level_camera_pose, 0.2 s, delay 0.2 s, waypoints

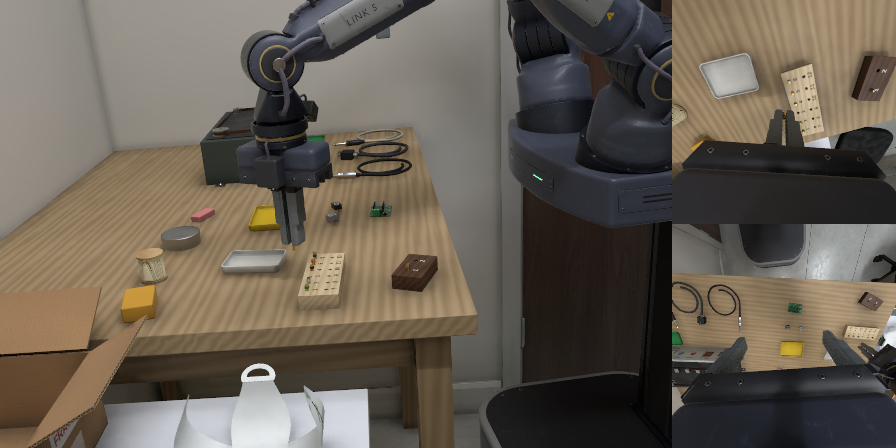R 55 100 1156, 0 100 0, 10 0 -99, 110. L -85 325 858, 0 100 0, 90 0 -44, 5. Camera 397, -3 35 94, 100 9 0
R514525539500600500510500401110 L479581465500600500590500456005

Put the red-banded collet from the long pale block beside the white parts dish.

L465585480500600500590500456000
